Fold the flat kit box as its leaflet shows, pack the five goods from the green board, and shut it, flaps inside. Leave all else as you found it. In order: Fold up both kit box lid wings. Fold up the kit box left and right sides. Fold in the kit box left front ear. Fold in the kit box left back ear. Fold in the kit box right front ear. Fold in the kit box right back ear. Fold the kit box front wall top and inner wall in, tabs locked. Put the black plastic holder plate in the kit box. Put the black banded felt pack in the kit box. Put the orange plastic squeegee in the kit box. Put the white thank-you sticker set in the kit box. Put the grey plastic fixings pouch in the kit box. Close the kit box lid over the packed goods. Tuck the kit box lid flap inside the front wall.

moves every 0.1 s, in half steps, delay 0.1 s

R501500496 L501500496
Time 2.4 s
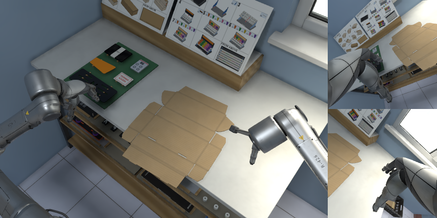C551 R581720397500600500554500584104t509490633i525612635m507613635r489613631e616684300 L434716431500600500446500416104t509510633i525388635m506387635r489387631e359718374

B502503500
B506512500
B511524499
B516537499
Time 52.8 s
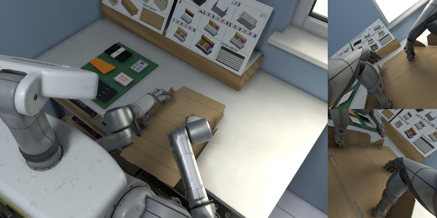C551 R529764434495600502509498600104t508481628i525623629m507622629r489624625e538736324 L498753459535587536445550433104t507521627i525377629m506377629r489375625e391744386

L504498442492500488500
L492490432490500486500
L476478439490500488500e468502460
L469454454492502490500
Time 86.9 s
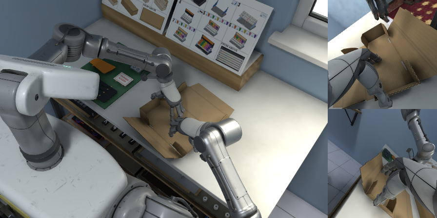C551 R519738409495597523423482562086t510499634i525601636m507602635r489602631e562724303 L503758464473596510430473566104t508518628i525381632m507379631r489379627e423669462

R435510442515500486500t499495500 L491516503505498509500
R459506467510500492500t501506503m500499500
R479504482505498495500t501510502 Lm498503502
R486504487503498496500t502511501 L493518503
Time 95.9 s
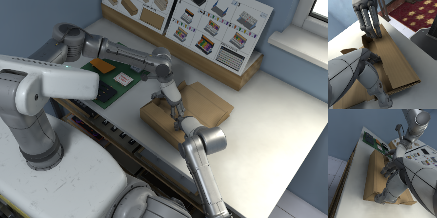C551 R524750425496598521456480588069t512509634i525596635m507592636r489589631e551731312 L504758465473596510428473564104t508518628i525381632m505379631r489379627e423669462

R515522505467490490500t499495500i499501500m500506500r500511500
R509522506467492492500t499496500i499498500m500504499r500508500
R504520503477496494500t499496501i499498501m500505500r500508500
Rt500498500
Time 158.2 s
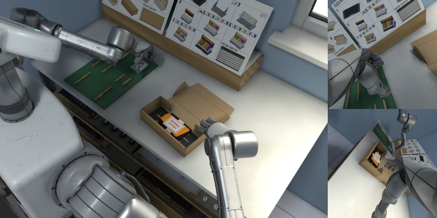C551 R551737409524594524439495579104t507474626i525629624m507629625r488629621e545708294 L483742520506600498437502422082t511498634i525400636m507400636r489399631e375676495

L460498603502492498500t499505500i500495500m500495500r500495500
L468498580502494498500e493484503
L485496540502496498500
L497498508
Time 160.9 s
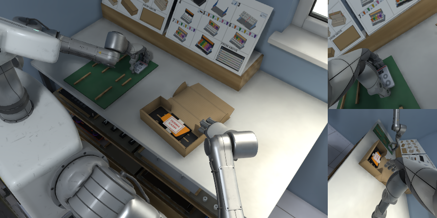C551 R551737409524594524439495579104t507474626i525629624m507629625r488629621e545708294 L476761535507600499441503419071t511498634i525411636m507410636r489410631e376684493

Lt500494501i500500499m500500499r500501500
Lt501489501i500502500
L498498498t501486501i500506500m500503500
L500490498t501486500
L500476500502498498500t500487500r500502500
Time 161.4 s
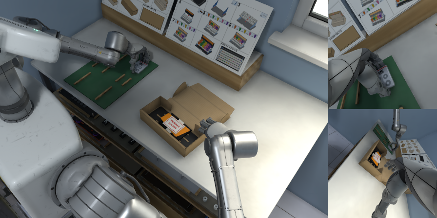C551 R551737409524594524439495579104t507474626i525629624m507629625r488629621e545708294 L476761535507600498441503419070t511496634i525411636m507410635r489410631e375684493

L500460500t500489500
L498454498t500490500i499506500m500504500
L499466496t500490500
L498486498t500490500
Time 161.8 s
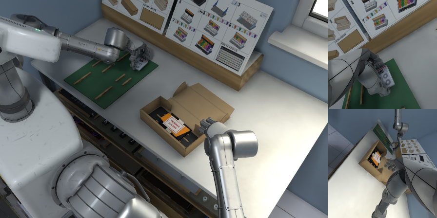C551 R551737409524594524439495579104t507474626i525629624m507629625r488629621e545708294 L477754535508600499442504419068t511495634i525411636m507410635r489410631e374680494

Lt500489500m500503499
Lt500489500r500502500
L501492494t500489500
L511466471500502500500t500489500
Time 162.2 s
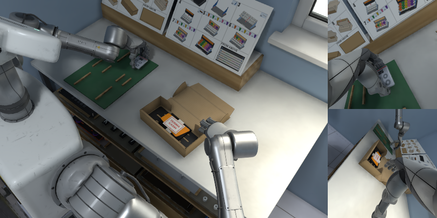C551 R551737409524594524439495579104t507474626i525629624m507629625r488629621e545708294 L477753535508600499442504419068t511495634i525411636m507410635r489410632e374680494

L524442445500504502500t500490500
L536440421498506502500t500490500
L542454410498506502500t500490500e527490509
L545474404498506502500t499489500
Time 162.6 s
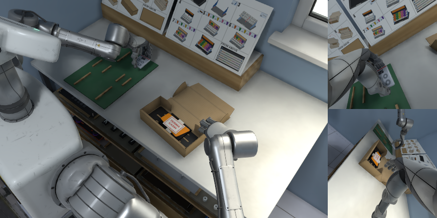C551 R551737409524594524439495579104t507474626i525629624m507629625r488629621e545708294 L482744523507600498440503420068t511495634i525411636m507410635r489410632e376677495

L545486402498508502500t499489500
L546496400498508502500t499489500
L544496400498506502500t499489500e554526495
L544498400498506502500t499489500e558526494
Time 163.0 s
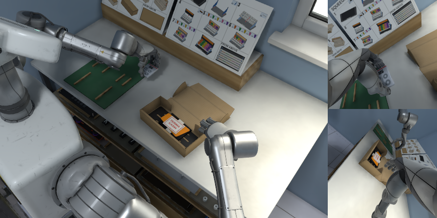C551 R551737409524594524439495579104t507474626i525629624m507629625r488629621e545708294 L491741503506600497436502423068t511495634i525411636m507410635r489410632e384682495

L546498400498508502500t499489500i500505499e562526492
L546500400498508502500t499489500e567530489
L545498402498506502500t499489500m500502500e569530486
L544498400498506502500t499489500e572530482
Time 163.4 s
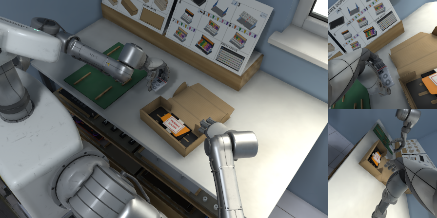C551 R551737409524594524439495579104t507474626i525629624m507629625r488629621e545708294 L501741483505600496433500426068t511495634i525411635m507410635r489410632e397688493

L544498400498506502500t499489500e575528478
L543498402498508502500t499490500e575526474
L543500402498508502500t499490500e576526471
L543512404498506502500t499490500e575530464
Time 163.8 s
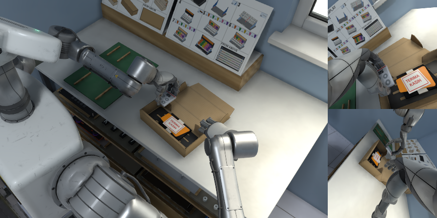C551 R551737409524594524439495579104t507474626i525629624m507629625r488629621e545708294 L510741463503600494429498429068t511495634i525411635m507410635r489410632e412693487

L539526413498506502500t499490500e566532461
L524550443t499490500e538534466
L509564473t499490500e511534473
L499560494t499490500
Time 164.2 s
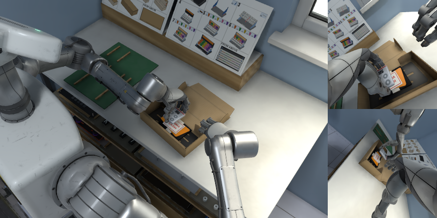C551 R552738409524594524439495579104t507474626i525629624m507629625r488629621e545708294 L517749448502600493427496432068t511495634i525411635m507410635r489410632e421700480

L496544499t499490500
L496524501t499490500
L498508502t499492500i500504500
Lt500497500i500501500m500501500r500501500
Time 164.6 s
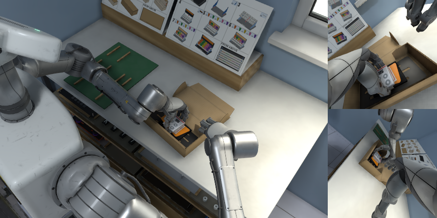C551 R551737409524594524439495579104t507474626i525629624m507629625r488629621e545708294 L517757447502600493427497432068t511495634i525411635m507410635r489410632e420703479

L498498502t500501500i500499500m500499500r500499500
hold
Li500499500m500499500r500499500
Lt500501500i500499500m500499500r500498500
Lt500502500i500497500m500497500r500497500
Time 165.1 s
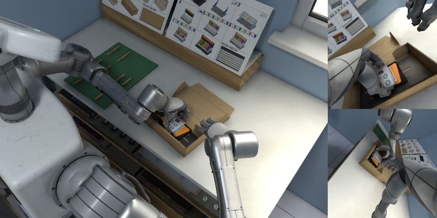C551 R551737409524594524439495579104t507474626i525629624m507629625r488629621e545708294 L517757448502600493427497432072t511497634i525409635m507409635r489409632e420703479

Lt499504500i500496500m500496500r500496500
Lt500503500i500496500m500496500r500496500
Lt500501500i500494500m500495500r500494500
L498494500t500498500
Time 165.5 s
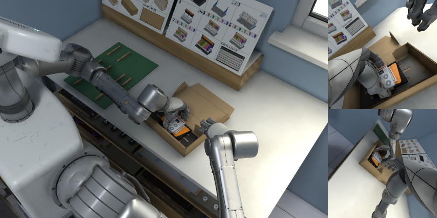C551 R551737409524594524439495579104t507474626i525629624m507629625r488629621e545708294 L517757448502600493427497432080t510501634i525405635m507404635r489404632e420703479

L500466502t500497500
L501436508e511468518
L495424532t500498500e498454532
L486432556500502500500i500502500m499501500r500501500e479450539
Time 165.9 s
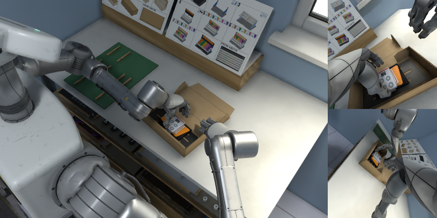C551 R552737409524594524439495579104t507474626i525629624m507629625r488629621e545708294 L517749449502600493427497432081t511498634i525401635m507401635r489400632e420698482

L489454565500512500500r500502500e467454539
L494478556502524498500t500494500i500504500m500502500r500504500e466458533
L502494547502534498500t500499500i500502500r500501500
L505498539502538498500t500497500i500504500m500504500r500503500
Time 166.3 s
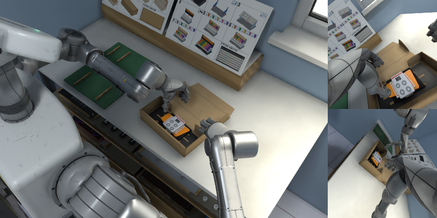C551 R551737409524594524439495579104t507474626i525629624m507629625r488629621e545708294 L516741461502600494420498440075t511495634i525404635m506403635r489403632e413689489

L506502536502540498500t500499500i500502500m500501500r500504500
L506502536502540498500t500495500i500504500m500501500r500506500
L508502536502542498500t500499500i500502500m500501500r500501500
L508502538502540498500t500497500i500505500m500505500r500502500
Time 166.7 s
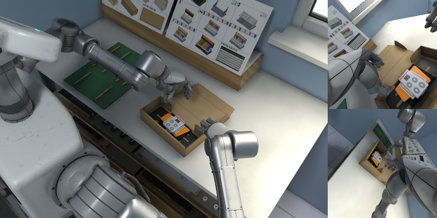C551 R551737409524594524439495579104t507474626i525629624m507629625r488629621e545708294 L518742469500600495406499466070t512492634i525408635m507405635r489408632e409682493

L508500538502540498500t501496500r500504500
L506502536502540498500i500505500m500505500r500505500
L506500534500540498500t501496500i500504500m500505500r500505500
L506502536500540498500t501496500i500504500m500505500r500505500
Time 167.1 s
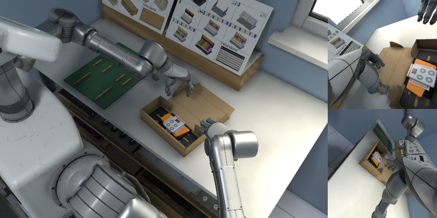C551 R551737409524594524439495579104t507474626i525629624m507629625r488629621e545708294 L520743476500600497400500494061t512488634i525413635m506411635r489412632e410673496

L508500536502540498500t501496500i500503500m500505500e529440509
L508500536502540498500t501496500i500504500m500505500r500504500
L508500536502540498500t501496500m500504500r500503500
L506500536504540499500t501496500i500504500m500504500r500504500
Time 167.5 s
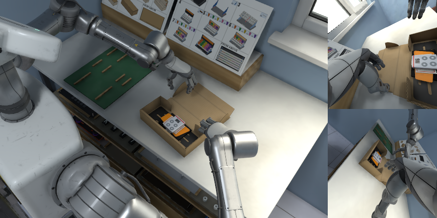C551 R551737409524594524439495579104t507474626i525629624m507629625r488629621e545708294 L522743484500600498403501523050t513484634i525418635m506417635r489417632e416662498

L506500536504540499500t501496500i500504500m500504500r500503500
L506500534502542498500t501496500i500504500m500504500r500504500
L506502534502542500500t501496500i500503500m500503500r500503500
L507502532502542500500t501496500i500504500m500504500r500504500
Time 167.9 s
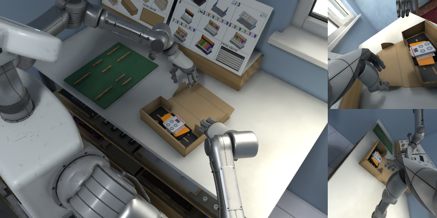C551 R551737409524594524439495579104t507474626i525629624m507629625r488629621e545708294 L524744492501600500413501550040t514479634i525422635m506422635r489422632e422664495

L506502534502542498500t501496500r500503500
L505502531502538498500t501496500
L503500519502524500500t500499500
L501498506502510500500t500495499i500503499m500502499
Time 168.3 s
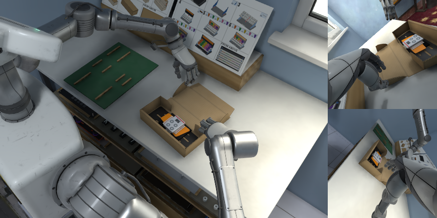C551 R551737409524594524439495579104t507474626i525629624m507629625r488629621e545708294 L525745499502600500430501571032t515474634i525426635m506426635r489425632e431669491

Lt500499500i500501500m500501500
Lt500497500i500501500
Lt500501501i500499501
hold
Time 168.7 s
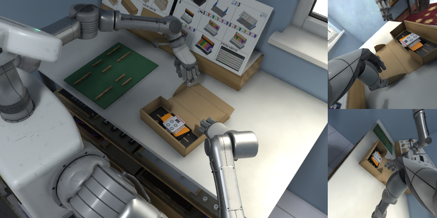C551 R551737409524594524439495579104t507474626i525629624m507629625r488629621e545708294 L525745499502600501432501573030t515472634i525427636m506427635r489425632e431669491

hold
L496496499
hold
hold
hold
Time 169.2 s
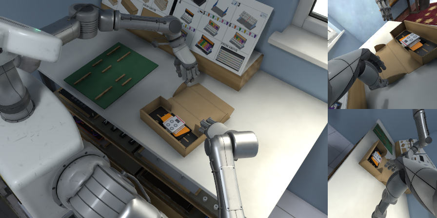C551 R551737409524594524439495579104t507474626i525629624m507629625r488629621e545708294 L525744499502600501431500573030t515473634i525426636m506427635r489425632e431668491

R473506536498500502500
R449512572495500503500
R435514594495500503500
R437514595495500503500
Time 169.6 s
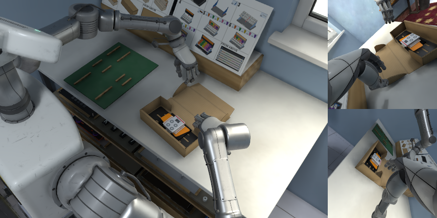C551 R544740421522595521439496579104t507474626i525629624m507629625r488629621e545713307 L525745499502600501431500573030t515473634i525426636m506427635r489425632e431668491

R437514593495500505500
R442514591495500507500t500497499i500501499m500501499r500502499e477522608
R453516597492500509500t499496498i500503498m500503498r500503498
R464518603490500512500t500498499i500501499m500501499r500502499
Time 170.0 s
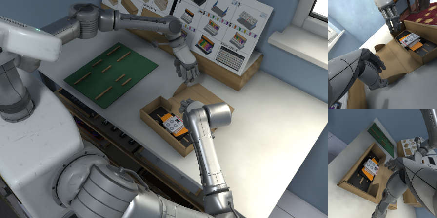C551 R532744440517597516440497580104t507472625i525630623m507630624r488631620e541717329 L525744499502600501431500573030t515473634i525426636m506427635r489425632e431668491

R473520607487500514500t500497496i500503497m500503497r500503497
R475522599487498516500t500498497 L498504498
R483524566492498511500 L496526497
R491532527m500501500 L496548497t500497500i500503500m500502500r500502500
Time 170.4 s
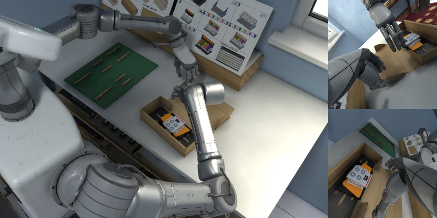C551 R527749459508599507439499579104t508479627i525633621m507633621r488634617e538712351 L525747500502600501431501573030t515473634i525426636m506427635r489425632e432670490

R500548502 L496556497t500498500i500501500m501500500r500505500
R503558496 L498550498t501493499i500504499m500501500
R501542496 L498530498t500498500i500502500m500501500r500501500e521516483
R498516498 Lt500498500i500502500r500501500
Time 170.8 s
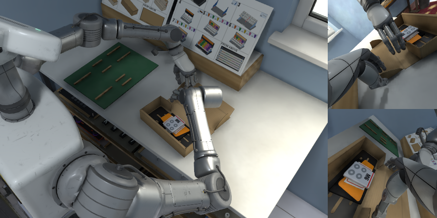C551 R527759460507599507439498579104t506469623i525633620m507634621r488634617e535715351 L525757500502600501432501573022t516468634i525430635m507428635r489430632e435676487

Rt500499498 Lt500493498i499504499m500503499
Lt500499500i500502500m500503500r500502500
Lt500497500i500504500m500504500r500505500
Lt500499501m500504501r500506500
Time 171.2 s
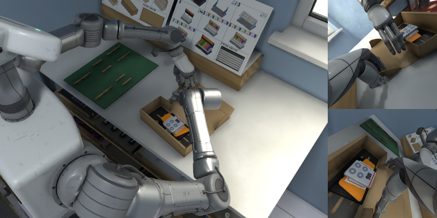C551 R527759460507599508439498579104t506468621i525633620m507634621r488634617e535716351 L525757500502600501431501573017t516465634i525433635m507431635r489432632e435675487

Lt500497500i500505500m500505500r500506500
Lt501497500i500504500m500505500r500506500
Lt501496500i500505500m500505500r500506500
Li500505500m500505500r500506500
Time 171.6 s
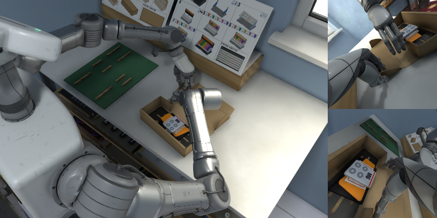C551 R527759460507599508439498579104t506468621i525633620m507634621r488634617e535716351 L525757500502600501431501573007t517461634i525439635m507438635r489440632e435675487

Lt501497500i500505500m500505500r500505500
Lt501496500i500505500m500505500
Lt500498500i500501500m500504500
Lt500495498i499503498m500501499r500503499
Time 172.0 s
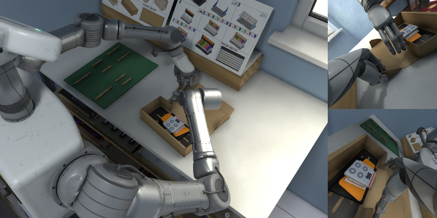C551 R527759460507599508439498579104t506468621i525633620m507634621r488634617e535716351 L525757500502600501431501573001t517459635i525443636m507443636r489445632e435675487

Lt501489496i498506497m500502498
R496498497 Lt501484494i498508496m499503497
R488498488500504500500 Lt501485495r500502499
R477498478500506500500 Lt501486495i499508497m500504498
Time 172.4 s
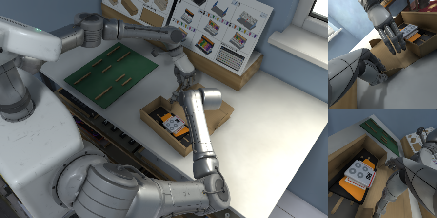C551 R526759459507599508440498580104t506468621i525633620m507634621r488634617e535716350 L525757500502600501432501573000t517458634i524443635m506442635r489446631e435675487

R473498471500508500500 Lt501486495
R474492473500506500500 Lt501486495
R485462483500504500500 Lt501486495
R493434493502500498500t500500501i500500501m500499501r500499501 Lt501486495
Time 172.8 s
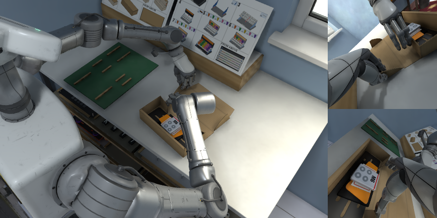C551 R521756455508599507443498582104t506469621i525633620m507634621r488634617e533719346 L525757500502600501432501573000t517458634i525443635m507442635r489446631e435675487

R481446482510498490500t500503501 L498498498t501486495
R459482465518494479500t499506504i500497501m500497501 Lt501486495
R453514457521494475500t500499501i500499501m500499501 Lt501486495
R461532465520494477500e459546444 Lt501486495
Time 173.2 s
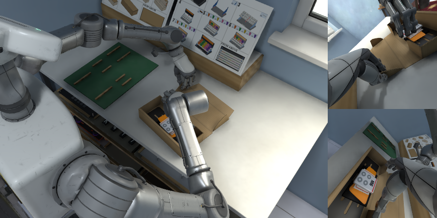C551 R516751450519596518441497581104t507472624i525631622m507631622r488633618e532723338 L525757500502600501432501573000t517458634i525443635m507442635r489446631e435675487

R479556480518496481500 Lt501486495
R490572490515498484500t500499500 Lt501486495
R499566496 Lt501486495
R498546498505500497500 Lt501486495
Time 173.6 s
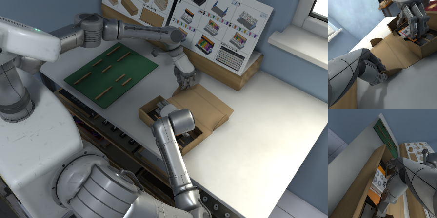C551 R514763448529592528439495579104t506469623i525632622m507632623r488633618e524730330 L525757500502600501432501573000t517458634i525443635m507442635r489446631e435675487

R500522500 Lt500486495
Lt500486495
Ri500499500 Lt500486495
Rt500502500i501499500 Lt500486495
L498496498502500498500t500486495
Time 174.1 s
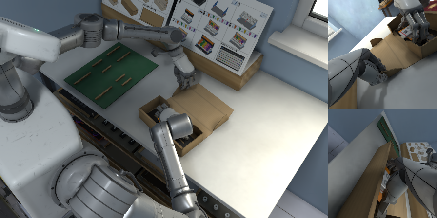C551 R514765448530591528439496579104t506468622i524632621m507632623r488633618e523731330 L525757500502600501432501573000t517458634i525443635m507442635r489446631e435675487

Rt500503501 L493482495510500490500t500486495
L486468489520502479500t500486495
R499506496t500503502i501498501 L480460484525502474500t500486495
L479460480525502472500t500486495
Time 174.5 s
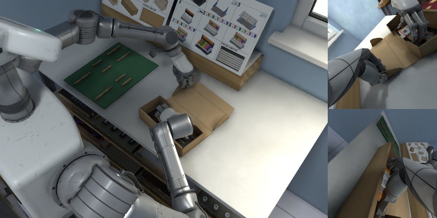C551 R514765448530591528439495579104t506468622i524632621m507632623r488633618e523731330 L524753499511599510432500574000t517458634i525443635m507442635r489446631e422672493

Ri502498501 L477460478525502472500t500486495
Rt500503503 L474458475525500472500t500486495e427464524
Ri502498502 L467454468525500472500t500486495e420474519
L460452461523502472500t500486495e411510509
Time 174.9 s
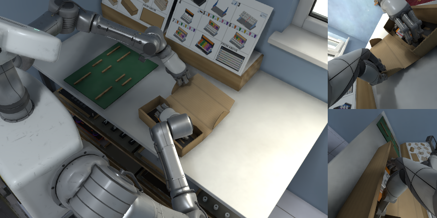C551 R514765448530591528439495579104t506468622i525632621m507632623r488633618e523730330 L520745496530591528432500574000t517458634i525443635m507442635r489446631e406665499

Rt500504502 L457458454523502472500t500486495
Ri501497502 L455464454525502472500t500486495
L451472453525500472500t500485495
L453478455523500474500t500485495r500499500
